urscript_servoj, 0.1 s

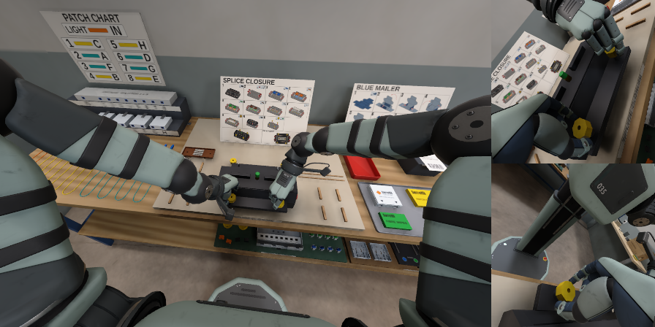R joints 133 10 26 100 -5 -63 -125, 400 -77 100, 0 0 -100, -83 56 0, 20, tips 12 17 104, 12 62 105, 6 37 58, -9 35 51. L joints 150 14 31 140 21 20 -10, 401 84 102, 0 0 -100, -91 41 -1, 21, tips 12 -16 105, 12 -62 105, 6 -37 60, -8 -33 54. Torso joints 676. Base. Head 6 49. Camera 132 8 586, 65 7 -75, 10 -99 0
servoj([2.3175, 0.1830, 0.4478, 1.7375, -0.0880, -1.1037, -2.1799]) # right
rq_move(193) # right
set_thumb([0.012, 0.017, 0.104]) # right
set_index([0.012, 0.062, 0.105]) # right
set_middle([0.006, 0.037, 0.058]) # right
set_ring([-0.009, 0.035, 0.051]) # right
servoj([2.6203, 0.2392, 0.5461, 2.4434, 0.3601, 0.3431, -0.1769]) # left
rq_move(188) # left
set_thumb([0.012, -0.016, 0.105]) # left
set_index([0.012, -0.062, 0.105]) # left
set_middle([0.006, -0.037, 0.060]) # left
set_ring([-0.008, -0.033, 0.054]) # left
set_torso([0.676])
set_base([0.000, 0.000, 0.0000])
set_head([0.1031, 0.8514])

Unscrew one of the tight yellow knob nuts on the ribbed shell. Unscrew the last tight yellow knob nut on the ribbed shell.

servoj([2.3345, 0.3535, 0.5058, 1.8687, -0.0016, -0.8691, -1.9356]) # right
rq_move(191) # right
set_middle([0.006, 0.037, 0.062]) # right
set_ring([-0.008, 0.034, 0.055]) # right
servoj([2.5643, 0.4456, 0.4774, 2.3721, 0.1848, 0.1643, -0.7877]) # left
set_thumb([0.013, -0.016, 0.105]) # left
set_middle([0.006, -0.037, 0.061]) # left
set_ring([-0.009, -0.033, 0.054]) # left
set_base([0.000, 0.000, 0.0002])
